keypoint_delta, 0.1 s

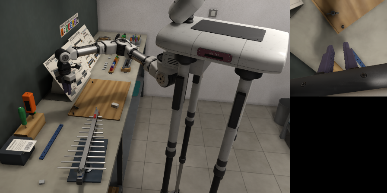R -417 751 1220, -1 100 0, 87 0 -49, 20. Base. Camera 917, 2 53 85, 100 -4 0

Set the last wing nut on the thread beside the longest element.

R507505515502500494499500508 B500500500
